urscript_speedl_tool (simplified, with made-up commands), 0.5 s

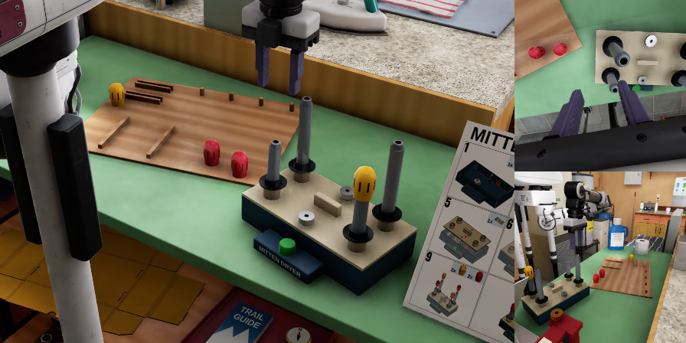R 45 521 1022, 1 100 -1, 86 -1 -51, 46. Base. Camera 768, 1 56 83, 100 -2 0

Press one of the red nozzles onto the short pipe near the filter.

speedl(in_tool([0.076, -0.163, 0.115, 0.01, 0.00, 0.00]), a=5)
rq_move(149)
set_base([0.000, 0.000, 0.000])
